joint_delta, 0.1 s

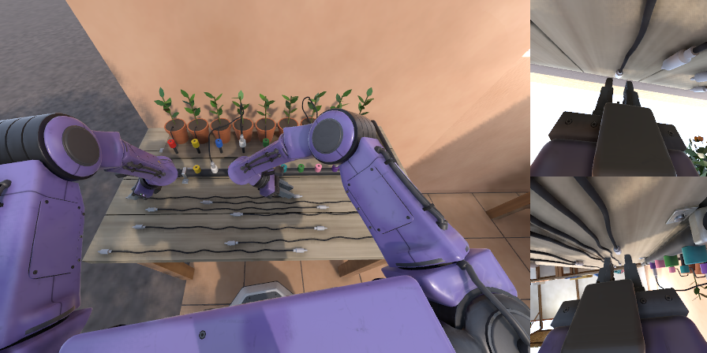R joints 105 -10 33 77 -31 -107 19, 466 -153 43, -11 -76 -64, 99 -15 0, 22. L joints 115 3 1 87 -61 -62 -18, 545 414 42, 10 76 -64, -99 13 0, 22. Torso joints 772. Base. Camera 122 -11 657, 57 -9 -82, -15 -99 0

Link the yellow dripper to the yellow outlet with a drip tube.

R485534496519455520500500 L471521486468482518488500 B500500500
